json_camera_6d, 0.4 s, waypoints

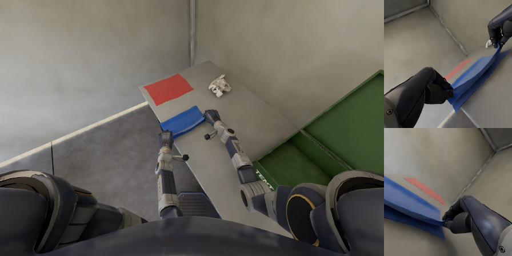R 86 -76 855, -27 -9 96, -32 -93 -18, 0, tips 12 41 125, 21 50 125, 3 50 127, -13 47 121, -27 49 109. L -130 43 779, -5 -14 99, 7 99 14, 0, tips 15 -42 125, 21 -52 126, 3 -49 125, -13 -47 122, -27 -49 109. Base. Head 0 57. Camera 724, 0 -54 -84
{"right": {"position": [0.086, -0.076, 0.855], "rotation": [-0.906, 0.357, -0.226, -0.322, -0.930, -0.178], "gripper": 0.000, "thumb": [0.012, 0.041, 0.125], "index": [0.021, 0.050, 0.125], "middle": [0.003, 0.050, 0.127], "ring": [-0.013, 0.047, 0.121], "little": [-0.027, 0.049, 0.109]}, "left": {"position": [-0.130, 0.043, 0.779], "rotation": [0.996, -0.074, 0.044, 0.067, 0.987, 0.143], "gripper": 0.000, "thumb": [0.015, -0.042, 0.125], "index": [0.021, -0.052, 0.126], "middle": [0.003, -0.049, 0.125], "ring": [-0.013, -0.047, 0.122], "little": [-0.027, -0.049, 0.109]}, "base": [0.000, 0.000, 0.000], "head": [0.000, 0.996]}

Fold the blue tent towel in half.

{"right": {"position": [0.085, -0.078, 0.855], "rotation": [-0.906, 0.357, -0.225, -0.323, -0.930, -0.178], "gripper": 0.000, "thumb": [0.017, 0.061, 0.117], "index": [0.020, 0.039, 0.121], "middle": [0.005, 0.042, 0.123], "ring": [-0.013, 0.047, 0.121], "little": [-0.027, 0.049, 0.109]}, "left": {"position": [-0.131, 0.045, 0.779], "rotation": [0.996, -0.074, 0.043, 0.067, 0.988, 0.143], "gripper": 0.000, "thumb": [0.017, -0.063, 0.117], "index": [0.020, -0.037, 0.120], "middle": [0.005, -0.043, 0.123], "ring": [-0.013, -0.047, 0.122], "little": [-0.027, -0.049, 0.109]}, "base": [0.000, -0.001, 0.001], "head": [0.003, 0.994]}
